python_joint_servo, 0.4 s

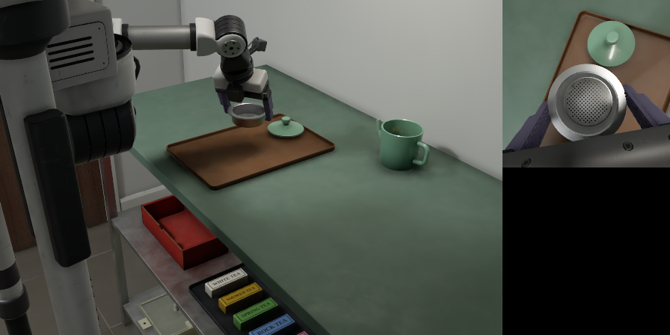R joints -83 91 91 117 112 77 -63, 725 220 91, 39 19 -90, 44 -90 0, 94. Torso joints 632. Base. Camera -69 -677 628, 58 65 -50, 75 -66 1
arm.servo_j([-1.441, 1.584, 1.580, 2.044, 1.962, 1.341, -1.105])
arm.gripper.move(0.094)
torso.move(0.632)
base.move(0.000, 0.000, 0.000)

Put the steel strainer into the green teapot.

arm.servo_j([-1.298, 1.652, 1.494, 1.995, 1.877, 1.421, -1.164])
arm.gripper.move(0.088)
